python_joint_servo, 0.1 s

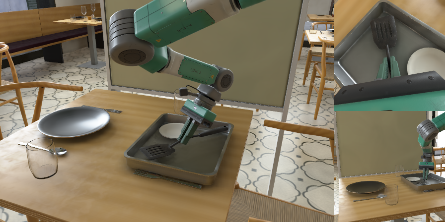R joints -3 69 129 114 -51 -102 2, 243 -182 45, 35 44 -83, 78 -62 0, 8. Torso joints 182. Base. Camera 20 574 497, 32 -86 -41, -94 -35 0
arm.servo_j([-0.046, 1.198, 2.246, 1.982, -0.885, -1.772, 0.031])
arm.gripper.move(0.008)
torso.move(0.182)
base.move(0.000, 0.000, 0.000)

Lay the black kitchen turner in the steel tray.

arm.servo_j([-0.038, 1.172, 2.268, 1.939, -0.857, -1.742, 0.037])
arm.gripper.move(0.000)
